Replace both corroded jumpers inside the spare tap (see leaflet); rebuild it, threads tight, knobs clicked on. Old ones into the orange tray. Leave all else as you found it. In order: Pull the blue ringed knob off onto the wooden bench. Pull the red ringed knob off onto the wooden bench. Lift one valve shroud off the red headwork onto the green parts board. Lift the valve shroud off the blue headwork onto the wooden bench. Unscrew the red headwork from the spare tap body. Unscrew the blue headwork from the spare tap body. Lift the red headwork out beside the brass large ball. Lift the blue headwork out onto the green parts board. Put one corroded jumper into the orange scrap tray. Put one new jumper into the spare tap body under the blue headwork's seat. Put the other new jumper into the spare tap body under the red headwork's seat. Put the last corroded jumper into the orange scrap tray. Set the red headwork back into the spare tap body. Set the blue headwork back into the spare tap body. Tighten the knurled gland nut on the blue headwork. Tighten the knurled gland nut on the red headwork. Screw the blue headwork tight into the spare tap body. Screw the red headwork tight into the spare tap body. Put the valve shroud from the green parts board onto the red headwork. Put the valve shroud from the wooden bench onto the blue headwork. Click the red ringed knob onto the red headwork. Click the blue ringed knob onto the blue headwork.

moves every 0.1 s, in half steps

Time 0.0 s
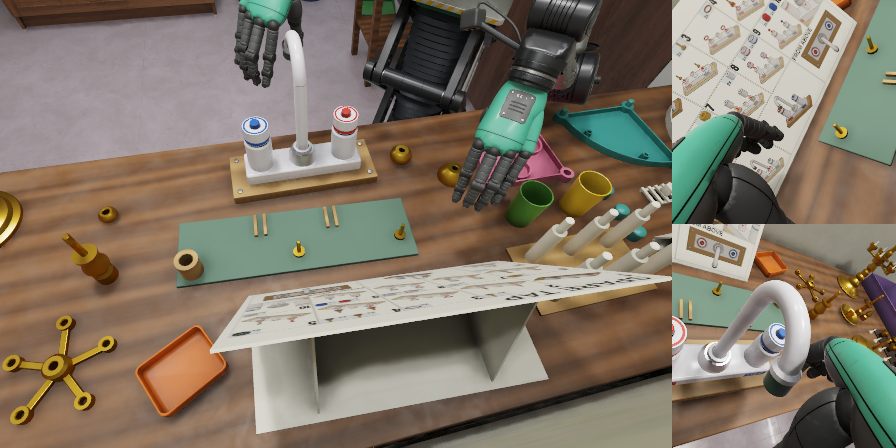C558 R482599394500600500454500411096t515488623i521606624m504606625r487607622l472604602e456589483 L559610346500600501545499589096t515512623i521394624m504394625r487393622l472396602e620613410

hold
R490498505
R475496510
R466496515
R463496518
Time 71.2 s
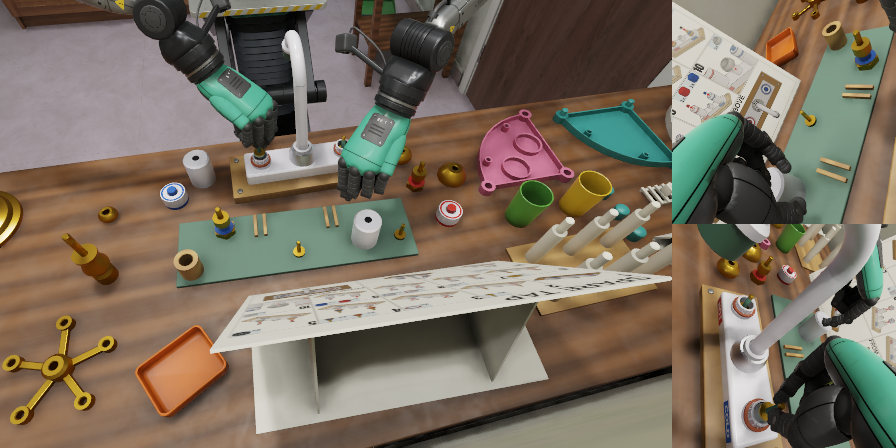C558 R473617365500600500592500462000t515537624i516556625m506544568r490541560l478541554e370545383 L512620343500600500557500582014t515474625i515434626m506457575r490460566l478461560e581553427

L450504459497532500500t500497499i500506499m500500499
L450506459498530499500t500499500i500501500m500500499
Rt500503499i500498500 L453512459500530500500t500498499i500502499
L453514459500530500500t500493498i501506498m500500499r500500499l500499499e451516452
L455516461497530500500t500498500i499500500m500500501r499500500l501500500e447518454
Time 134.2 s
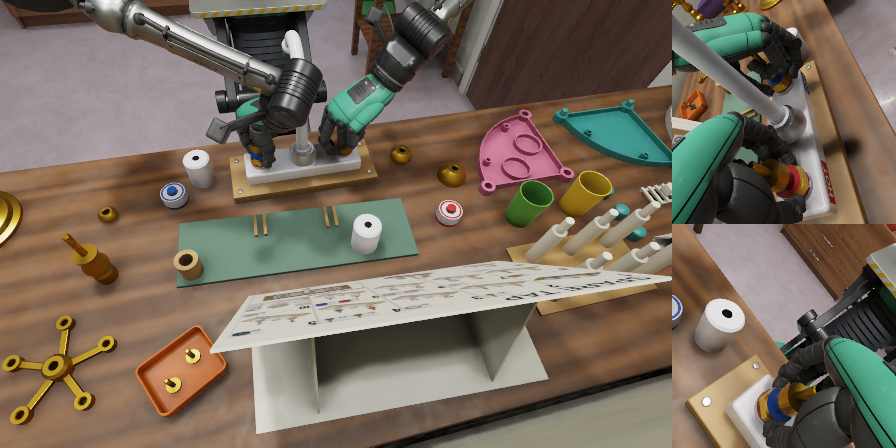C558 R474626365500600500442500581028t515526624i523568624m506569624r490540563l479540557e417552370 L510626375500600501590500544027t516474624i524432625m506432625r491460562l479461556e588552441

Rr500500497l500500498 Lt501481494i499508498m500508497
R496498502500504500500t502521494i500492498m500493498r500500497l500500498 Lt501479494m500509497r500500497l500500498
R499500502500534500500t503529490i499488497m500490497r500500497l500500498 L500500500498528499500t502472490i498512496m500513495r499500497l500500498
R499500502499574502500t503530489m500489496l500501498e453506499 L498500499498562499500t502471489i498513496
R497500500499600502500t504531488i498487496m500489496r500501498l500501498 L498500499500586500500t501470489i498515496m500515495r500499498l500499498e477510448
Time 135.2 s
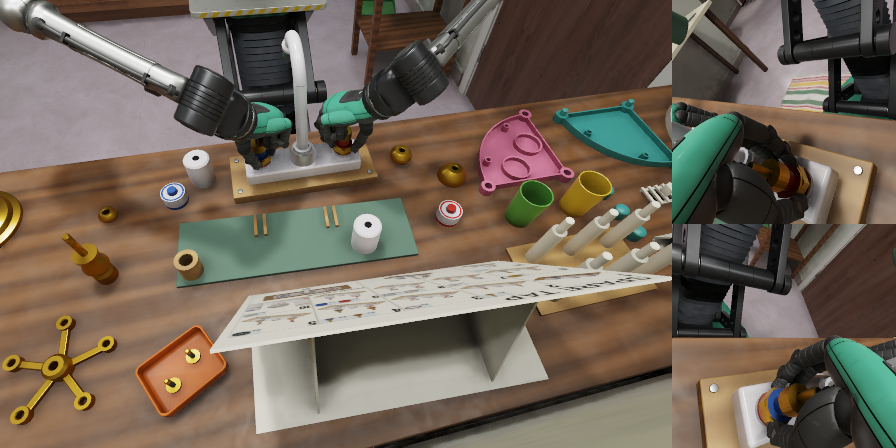C558 R473626365499600500555501583024t510527624i524566624m506567624r490541557l478542551e391552373 L510626374499600499581500442025t519474624i524433625m506434625r490458556l478459551e577557422

R497498503500572497500t511530488r500502499 L499502504501570498500
R499498502500534497500 Lt493470488m500512495r500499499
Rt516528489i497487496m499486495 L503500505501508498500
Rt517528489 Lt488470489
R500496503
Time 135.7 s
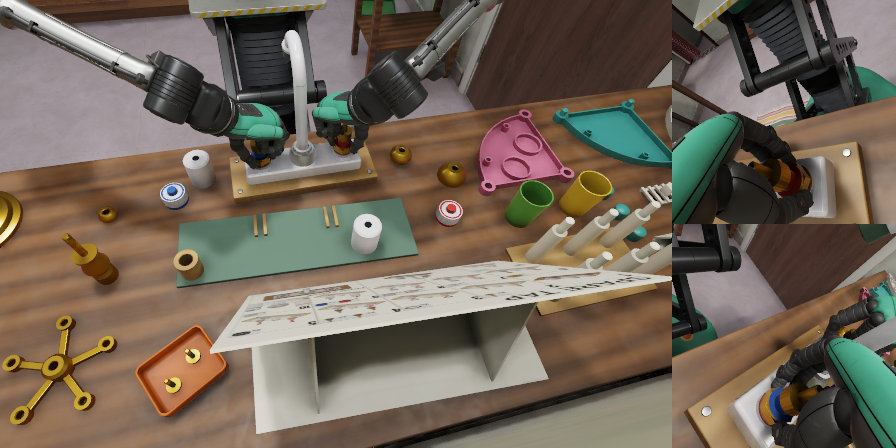C558 R473626365500600500579499562023t507529623i524566624m506567624r490543556l478542551e383552376 L509626374499600500561500421024t524473624i523432625m504435625r490457556l478459551e571557416

Rt518529489i497486496 Lt487470488
R500498503499512502500 L500502506501514498500e492492491
R500498503499534502500t519529489e479482508 L500502506500536500500t485470488
R499498504499556502500 L500502506498556499500
R499496504500564500500t519530488i497485495m500488495 L500502506500566497500
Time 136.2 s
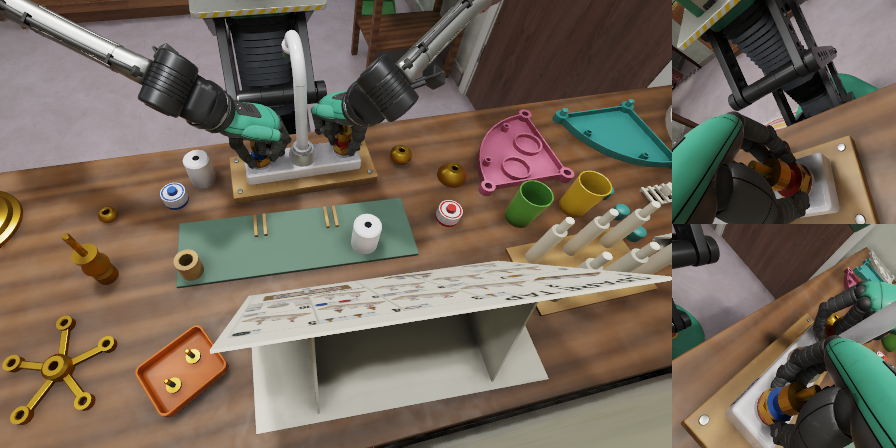C558 R473626364500600500589500545023t508529623i525567625m506566624r490543556l478542551e380549377 L509626374499600499544500410023t513472624i523432625m504436624r490457556l478459551e568556412

R499496504500556500500e475470513 L503502508501558496500t496473489
R500496506500532500500t522529488i496484495 L506502508501534498500
L509500508501514498500t500473490i499517495m502508497
Ri495483494 Lt510483495i498519494m501508497
Lt515482494i498516495m500509496
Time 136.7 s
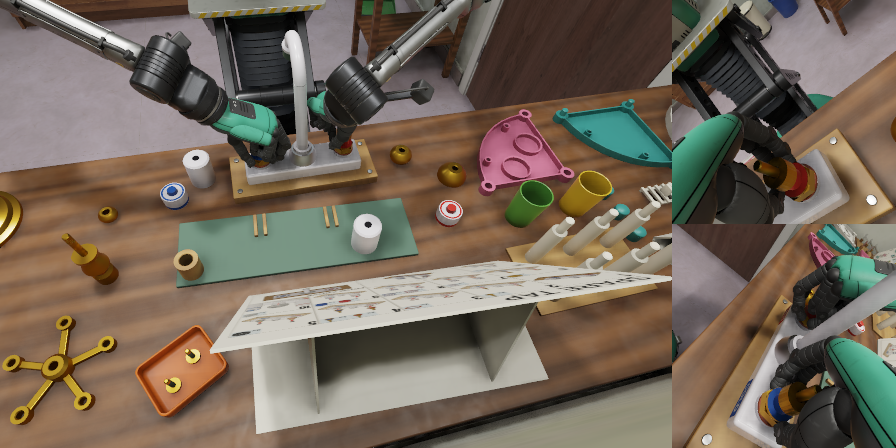C558 R473626365500600500597500523022t506530623i525567625m506567624r490543556l478542551e377546379 L508626374499600500519500402006t502458618i524434625m506441623r490457556l478459551e563556409

Rt515518495i497489497m499492497 Lt515485496i498515496m500508497r500500501
R500496506499502502500t503503500i500498500m500499500 L516502503500498497500t513498501i499505499m500498500r500501504l500501501
R500496503499500502500t500499500i501501500m500501500 L516504500500496497500t507522506i500492500m500485502r500502508l501502505
R500496503500498500500t501499500i500502500m501502500 L516504500500494497500t506531506i501486500m500479502r500501505l501502508
R502496501500498500500t501498500i500502500m500502500 Lt508534506i501485500m500481501
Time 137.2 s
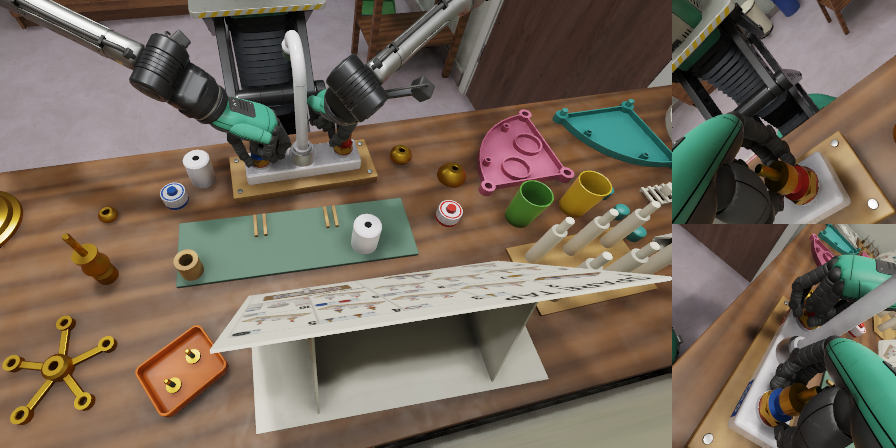C558 R473626365500600500597500524026t504528623i526569625m506569625r490543556l478542551e377546379 L508625375499600500521500402017t503461619i523428625m506429625r490459562l479461556e564556409

Rt502498500i500502500m500502500 L513506498501496498500t512534505i500492500m500491500r500500502
R503490500499498502500t505491500i500507500m500507500r500498502l500499502 L503494500t514517501i500498500l500500502
R499470502500498500500t509486501i499511500m500511500r500497504l500498503 L499468502500498500500t505501500i500501500r500500502l500500501
R499450502t511486501i498508500m500508500r500498507l501498506 L497442503t500494500r500500502e509470505
R499436502t506494501l500500504 L499418502e509460505
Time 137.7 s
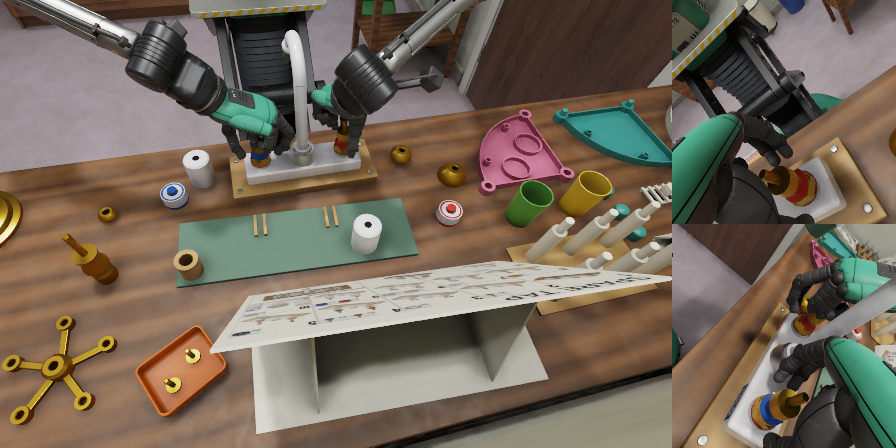C558 R473620365500600500597500526050t513514624i525579625m506579625r490540560l478540555e376544379 L510620375500600500523500403055t516490624i524420625m506420625r490459565l479461560e565554410

R500430500i499502500m500501500r500500504l500500503 L501412498500498500500t499501500i500495500m500495500r500501501e507460504
R496436499502502501500t500497500i500505500m500505500r500500502l500500502 L508426494501494498500r500501501
R486448498502504501500t500497500r500500502 L517450480501488498500
R464468495500508500500r500500502e465488525 L528478456500476500500
R447488494500512500500l501500501e455496533 L535506435500464500500
